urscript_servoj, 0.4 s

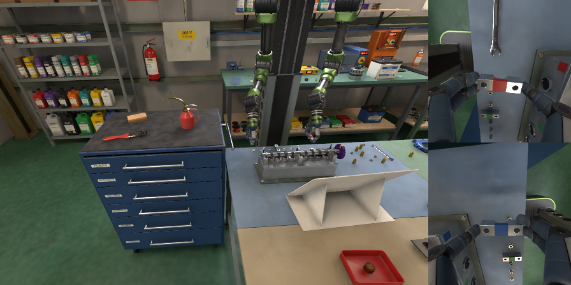R joints 25 -25 98 26 -39 139, 327 -303 110, 1 -1 -100, -100 -1 -1, 61, tips 0 -39 140, 12 36 143, -12 43 143. L joints -38 -21 96 -31 -45 -128, 327 78 109, 0 -1 -100, 100 -5 0, 65, tips 0 42 141, 12 -41 143, -12 -40 143. Torso joints 841. Base. Camera 1370 -577 802, -83 4 -56, 6 100 -2
servoj([0.4372, -0.4361, 1.7159, 0.4562, -0.6773, 2.4219]) # right
rq_move(131) # right
set_thumb([0.000, -0.039, 0.140]) # right
set_index([0.012, 0.036, 0.143]) # right
set_middle([-0.012, 0.043, 0.143]) # right
servoj([-0.6655, -0.3609, 1.6670, -0.5487, -0.7808, -2.2348]) # left
rq_move(123) # left
set_thumb([0.000, 0.042, 0.141]) # left
set_index([0.012, -0.041, 0.143]) # left
set_middle([-0.012, -0.040, 0.143]) # left
set_torso([0.841])
set_base([0.000, 0.000, 0.0000])

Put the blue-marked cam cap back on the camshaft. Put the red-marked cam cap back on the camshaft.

servoj([0.3187, -0.3843, 1.9491, 0.2652, -0.9054, 2.7191]) # right
rq_move(160) # right
set_thumb([0.000, -0.034, 0.139]) # right
set_index([0.012, 0.036, 0.144]) # right
set_middle([-0.012, 0.034, 0.142]) # right
servoj([-0.5410, -0.3182, 1.8983, -0.3836, -0.9749, -2.5179]) # left
rq_move(153) # left
set_thumb([0.000, 0.034, 0.141]) # left
set_index([0.012, -0.035, 0.142]) # left
set_middle([-0.012, -0.034, 0.142]) # left
set_base([0.000, 0.000, 0.0001])
